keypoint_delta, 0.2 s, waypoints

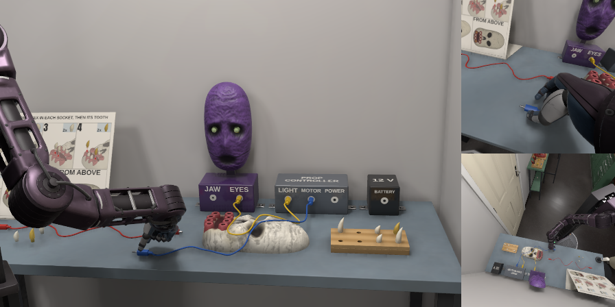R -220 559 1198, -52 84 15, 28 0 96, 14, tips 13 20 104, 13 59 105, 5 36 63, -8 34 55, -18 33 50. Base. Camera 1390, -1 28 96, 100 5 0

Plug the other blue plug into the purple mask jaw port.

R497515501502500504499500495t500500500i500500500m500500500r500500500l500500500 B500500500
